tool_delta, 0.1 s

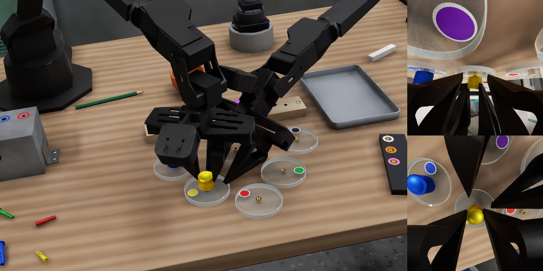R -41 505 614, -1 100 0, 96 0 -29, 24. L -21 515 634, -59 57 -57, 69 0 -72, 36. Camera 1258, -5 57 82, 100 9 0

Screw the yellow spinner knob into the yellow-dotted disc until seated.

R500500500500500550495 L500500500
